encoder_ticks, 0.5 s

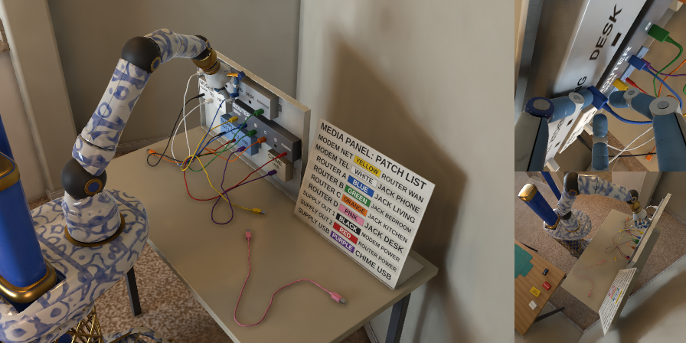R joints 11 33 28 87 -37 36 -132, 697 64 1073, 54 -3 -84, -82 24 -53, 23, tips 0 -18 146, 16 11 143, -18 10 143. Torso joints 571. Base. Camera -570 -1078 2030, 62 50 -60, 63 -78 0
2173,2429,2361,3033,1623,2453,550,23,0,-18,146,16,11,143,-18,10,143,571,0,0,2048

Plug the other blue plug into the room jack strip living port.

2171,2391,2364,3050,1636,2480,568,27,0,-25,149,16,11,143,-16,11,144,572,0,0,2048
